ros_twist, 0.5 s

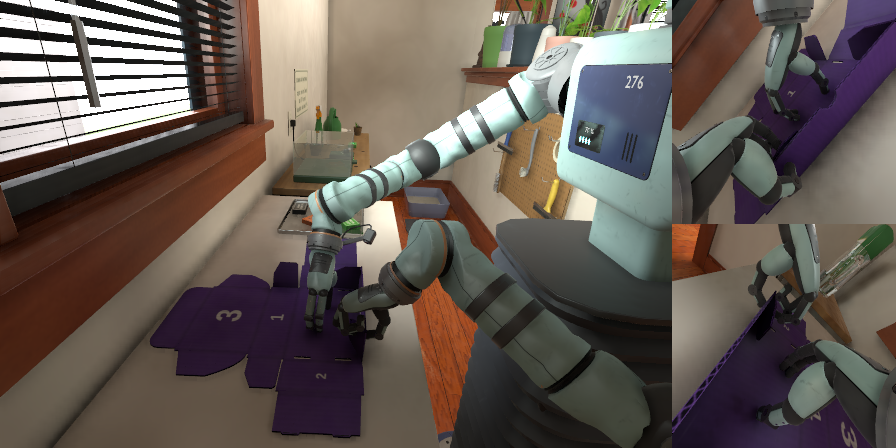R 488 8 14, 0 0 -100, 19 98 0, 51, tips 13 6 104, 18 71 105, 4 69 104. L 421 84 31, 0 0 -100, -100 4 0, 5, tips 14 -25 91, 16 -48 89, 5 -39 53. Base. Camera 433 537 424, 6 -92 -40, -100 -8 2

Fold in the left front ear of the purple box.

right_twist: {linear: {x: 0.000, y: 0.000, z: 0.000}, angular: {x: 0.00, y: 0.00, z: 0.00}}
right_gripper: {position: 0.051}
right_thumb: {thumb_x: 0.000, thumb_y: 0.000, thumb_z: 0.000}
right_index: {index_x: 0.000, index_y: 0.000, index_z: 0.000}
right_middle: {middle_x: 0.000, middle_y: 0.000, middle_z: 0.000}
left_twist: {linear: {x: 0.005, y: 0.048, z: 0.002}, angular: {x: 0.00, y: 0.00, z: 0.00}}
left_gripper: {position: 0.028}
left_thumb: {thumb_x: -0.002, thumb_y: 0.028, thumb_z: -0.001}
left_index: {index_x: -0.003, index_y: -0.029, index_z: 0.004}
left_middle: {middle_x: 0.000, middle_y: 0.002, middle_z: 0.011}
cmd_vel: {linear: {x: 0.000, y: 0.000}, angular: {z: 0.000}}
